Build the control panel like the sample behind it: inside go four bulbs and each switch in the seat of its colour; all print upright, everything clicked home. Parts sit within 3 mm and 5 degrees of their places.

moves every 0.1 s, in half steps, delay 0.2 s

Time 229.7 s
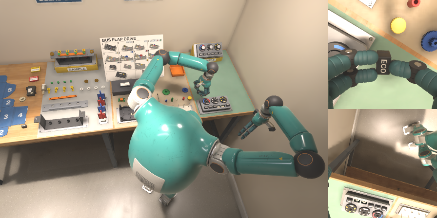C557 R635745384500600500417500445126t500425646i512574647m488574647e637671311 L582783473489599501435492576012t500516629i512487630m488487630e515723484

hold
hold
hold
hold
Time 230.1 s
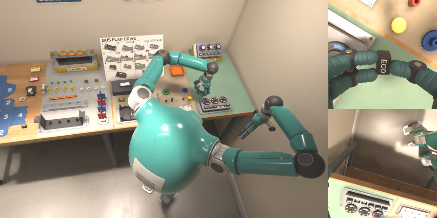C557 R636745384500600500417500445126t500425646i512574647m488574647e637671311 L583783473489599501435492576012t500516629i512487630m488487630e515723484

L516492493500510500500
L533484486500518500500
L553480477500522500500
L569482472500522500500
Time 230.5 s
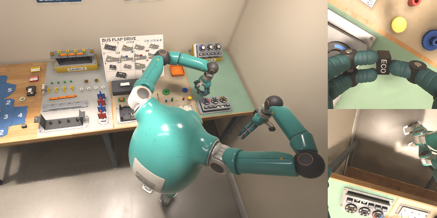C557 R636745384500600500417500445126t500425646i512574647m488574647e637671311 L584783473489599501437492578012t500516629i512487630m488487630e517722484

L582492468500522500500
L588504464501522498500
L589518463501522498500
L585528465501522498500
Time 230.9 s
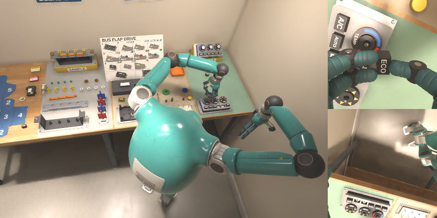C557 R636745384500600500417500445126t500425646i512574647m488574647e637671311 L598779467489599502451493587012t500516629i512487630m488487630e531721477

L577534468500522500500m500502499
L567532473501522498500
L551528480501522498500
L536522486501520498500
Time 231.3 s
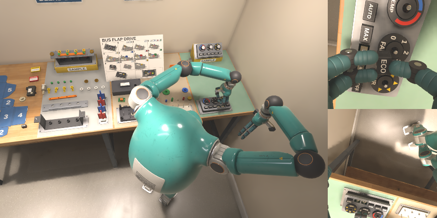C557 R636745384500600500417500445126t500425646i512574647m488574647e637671311 L617785459490599504466492594012t500516629i512487630m488487630e548723463

L519512493500512497500
L507504498
L502500501500502500500
L500500500
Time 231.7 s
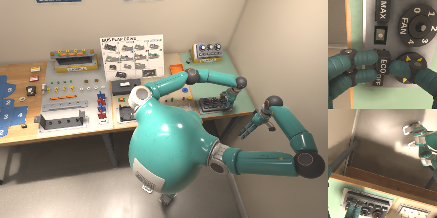C557 R636745384500600500417500445126t500425646i512574647m488574647e637671311 L625790456491599506479492597012t500516629i512487630m488487630e556726453

hold
L500502500
L501512498507500501500
L501522496515500504500
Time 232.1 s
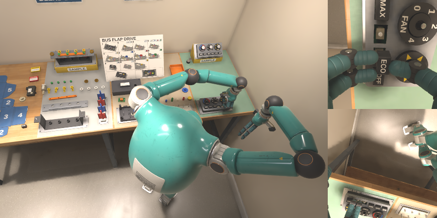C557 R636745384500600500417500445126t500425646i512574647m488574647e637671311 L625790456491599506480492598012t500516629i512487630m488487630e556726453

L504520493
L507510495504500501500
L507506498
L505506497500500497500
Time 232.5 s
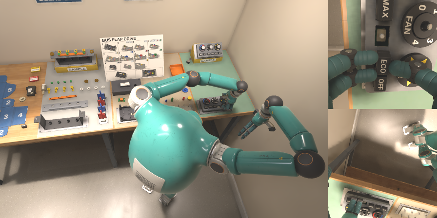C557 R636745384500600500417500445126t500425646i512574647m488574647e637671311 L625793455489599512480486597012t500516629i512487630m488487630e558727450

L501506498499500489500
L496504502497502482500
L495504503497502485500
hold
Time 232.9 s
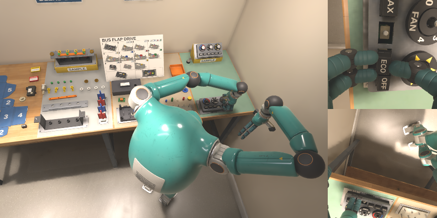C557 R636745384500600500417500445126t500425646i512574647m488574647e637671311 L626794455492599513480486597012t500516629i512487630m488487630e557728451

hold
hold
Lt500498499i500502499m500502500
Lt500499500i500501500m500501500
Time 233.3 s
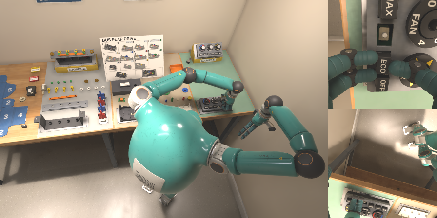C557 R636745384500600500417500445126t500425646i512574647m488574647e637671311 L626794455499599512480488597012t500516629i512487630m488486630e553728457

Lt500502500i500498500m500498500
Lt500503500i500497500m500497500
hold
hold
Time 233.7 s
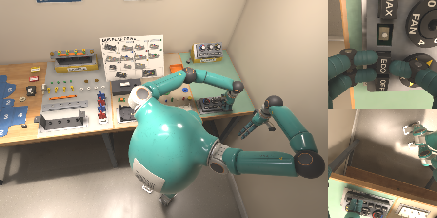C557 R636745384500600500417500445126t500425646i512574647m488574647e637671311 L626794455499599512480488597014t500517630i512486631m488486630e553728457

Li500498500
Lm500499500
L501494496497500500500
L501482493493500499500
L503482487487500497500
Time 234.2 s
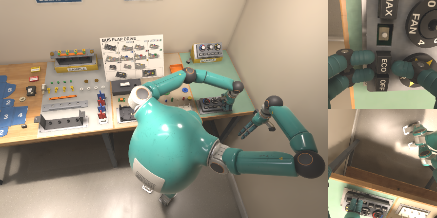C557 R636745384500600500417500445126t500425646i512574647m488574647e637671311 L626794455499599512480488597019t500519629i512483631m488483630e553728457

L504496483483500496500
L501510483486500498500
L502516491493500499500
L501520496
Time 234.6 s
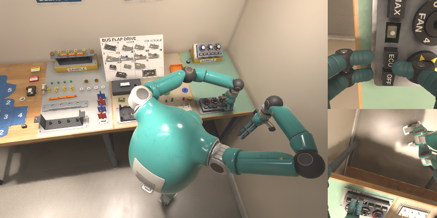C557 R636745384500600500417500445126t500425646i512574647m488574647e637671311 L627792452501600503480497598020t500519629i512483631m488483630e552728458

L500524497t500500501
L500530497
L500534494t500501504
L501536493
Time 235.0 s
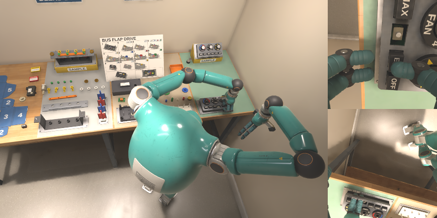C557 R636745384500600500417500445126t500425646i512574647m488574647e637671311 L627794452502600501479500598018t500518627i512483631m488483630e552729458

Lt500503508
Lt500504510
Lt500505511
Lt500506512
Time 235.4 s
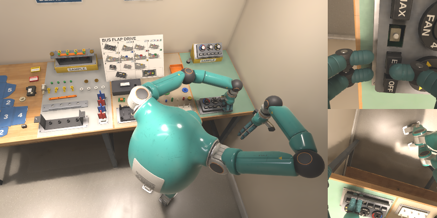C557 R635745384500600499417500445126t500425646i512574647m488574647e637670311 L627795453502600502479499598017t500516623i512483631m488483630e552730457

L501520490t500506513
L501502490t500507514
L492480494t500507513
L476456501494502500500t500507510
L448448511496504499500t500510505i500496500m500496500
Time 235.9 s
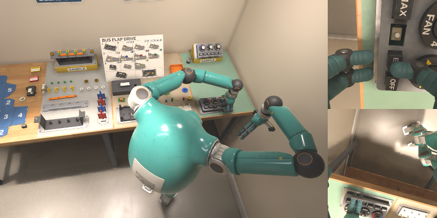C557 R636745384500600500417499445126t500425646i512574647m488574647e637671311 L627793452502600501479499598018t500518629i512483631m488483630e552729458

L419456518496506499500t500502496
L399478520494506500500t500498492
L395490521496506502500
L395494521496504502500t500498496
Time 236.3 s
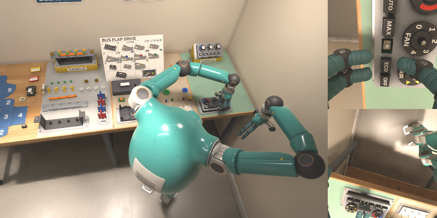C557 R636745384500600500417500445126t500425646i512574647m488574647e638671310 L617784453502600499482501598030t500527637i512480631m488480630e542724469

L394498520496504502500
L394500520496506502500
L393502522496506502500
L394504523495506503500
